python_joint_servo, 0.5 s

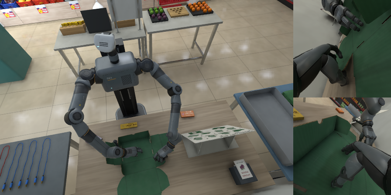R joints 79 40 -120 70 -6 30 75, 561 -39 796, 2 3 -100, 4 100 3, 96, tips 17 -13 121, 29 107 123, 6 107 124, -13 40 67. L joints 40 45 -50 71 119 -31 -93, 671 152 802, 47 -23 -85, -19 92 -35, 27, tips 18 -17 107, 27 -76 109, 6 -44 75, -13 -41 66. Torso joints 676. Base. Camera 846 36 1975, -54 12 -83, 26 96 -4
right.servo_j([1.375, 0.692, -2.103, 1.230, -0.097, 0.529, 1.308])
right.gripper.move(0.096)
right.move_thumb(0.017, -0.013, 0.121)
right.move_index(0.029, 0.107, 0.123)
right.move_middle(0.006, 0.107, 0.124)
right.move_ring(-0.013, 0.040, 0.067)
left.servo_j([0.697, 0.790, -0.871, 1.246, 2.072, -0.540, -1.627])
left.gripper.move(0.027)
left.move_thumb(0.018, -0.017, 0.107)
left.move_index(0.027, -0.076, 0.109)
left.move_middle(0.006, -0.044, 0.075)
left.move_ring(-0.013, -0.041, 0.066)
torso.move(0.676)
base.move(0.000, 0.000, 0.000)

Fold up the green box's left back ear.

right.servo_j([1.356, 0.642, -2.127, 1.170, -0.090, 0.537, 1.320])
right.gripper.move(0.089)
right.move_thumb(0.016, -0.008, 0.122)
right.move_middle(0.006, 0.104, 0.127)
left.servo_j([0.713, 0.773, -0.824, 1.274, 2.085, -0.573, -1.627])
left.move_index(0.027, -0.075, 0.109)
left.move_ring(-0.013, -0.041, 0.067)
torso.move(0.675)
base.move(0.000, 0.000, -0.001)
